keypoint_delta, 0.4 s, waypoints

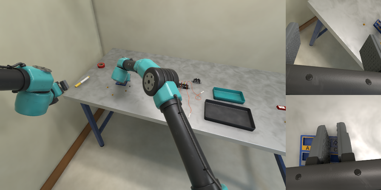R -130 623 829, 6 67 74, 100 0 -8, 14. L -395 409 466, -25 47 85, 91 -18 37, 94. Camera 655, 0 69 72, 100 0 0

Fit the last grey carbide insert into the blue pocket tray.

R500498499493500501505500500
